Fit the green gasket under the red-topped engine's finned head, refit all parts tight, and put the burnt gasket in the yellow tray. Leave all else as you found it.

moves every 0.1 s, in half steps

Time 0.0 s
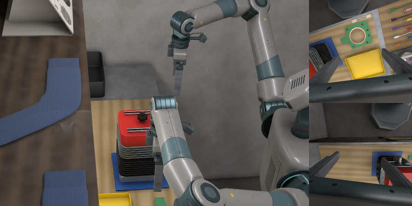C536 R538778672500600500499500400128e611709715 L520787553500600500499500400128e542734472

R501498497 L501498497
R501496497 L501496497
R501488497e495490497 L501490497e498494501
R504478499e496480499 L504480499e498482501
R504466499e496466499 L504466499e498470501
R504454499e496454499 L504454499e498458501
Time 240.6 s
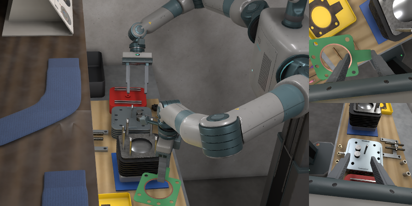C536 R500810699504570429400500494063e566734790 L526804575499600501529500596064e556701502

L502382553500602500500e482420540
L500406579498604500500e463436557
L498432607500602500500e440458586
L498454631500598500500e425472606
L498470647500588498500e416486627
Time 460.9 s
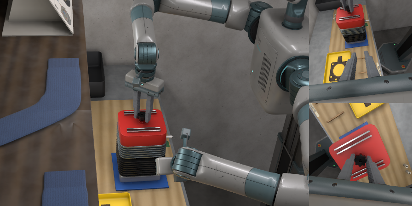C536 R506782619499600499411500547035e507701704 L528769542489571570599500515024e617719471

R504500503500660498500e501488496
R504500503498658498500
R504500503498658500500
R504500503498658500500
R504500503498660500500
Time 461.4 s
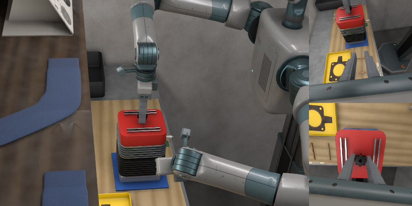C536 R506782619499600500497500600035e507699703 L528769542489571570599500515024e617718471

R504500503498660500500e501490492
R504500503498660500500
R504500503498652500500
R504500503500612500500
R504500501500566500500
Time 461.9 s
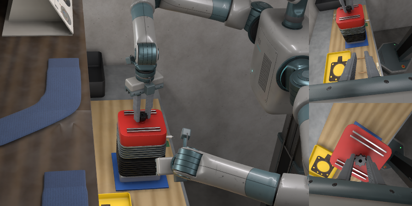C536 R506782619499600501589500546035e507696702 L528769542489571570599500515024e617718471

hold
hold
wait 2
R502498502
hold
hold
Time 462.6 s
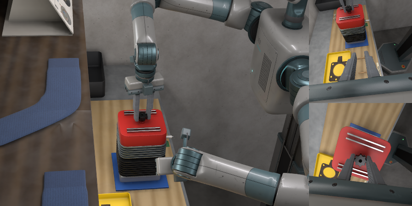C536 R506782619500600501594500535035e508696702 L528769542489571570599500515024e617718471

hold
R502498500498452500510
R504500501498406500500
R504500501498364500500
R504500503500350502500
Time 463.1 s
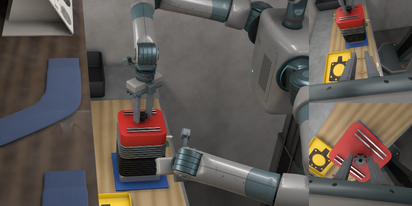C536 R506782619500600500568500573045e507698703 L528769542489571570599500515024e617718471

R502498502500344502500e498514500
R502498502500342502500
R502498502498342500500
R502498502498342500500
R501498504498342500500e499510504
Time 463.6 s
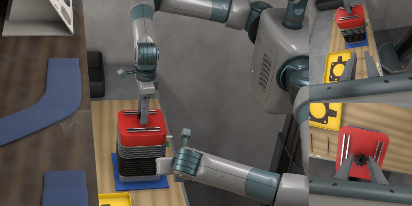C536 R506782619500600499470501595045e507701704 L528769542489571570599500515024e617718471

R502498502500342500500
R502498502500342500500
R504498503500342500500
R504498503498342500500
R503500505498340500500
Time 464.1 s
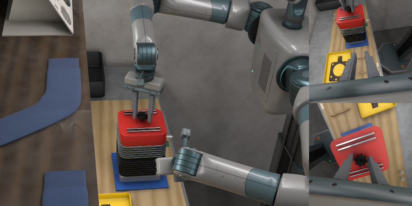C536 R506782619501600499402501521045e507702704 L528769542489571570599500515024e617719471

R501498504498340500500e499512496
R502498502500340500500
R502498502500342500500
R504500503500342500500
R504500503498342500500e499510494
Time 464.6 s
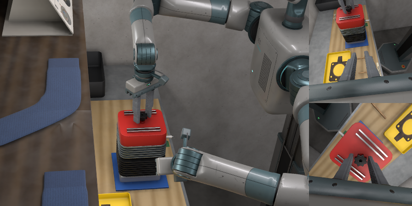C536 R506782619501600500434501425045e507705704 L528769542489571570599500515024e617718471

R504498503498342500500
R501498504498342500500
R501498504500342500500
R501498504500342502500
R502498502500342502500e499506492
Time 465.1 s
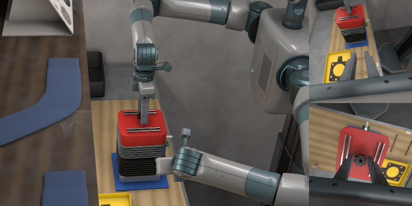C536 R506782619501600501533501405045e506706704 L528769542489571570599500515024e617718471

R502498502500342500500
R502498502500348500500
R502498502500388500500
R502500502500442500460
R502498502500518500460e500496500
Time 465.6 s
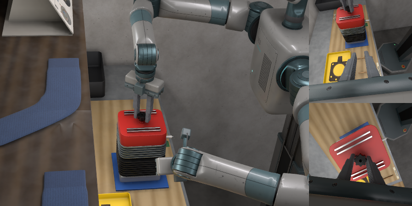C536 R506782619500600501589501455035e506707703 L528769542489571570599500515024e617718471

R504498503500584500465
R504498503500628500500
R504498503500648500500
R504498503500656500500
R504498503500658500500e500494498
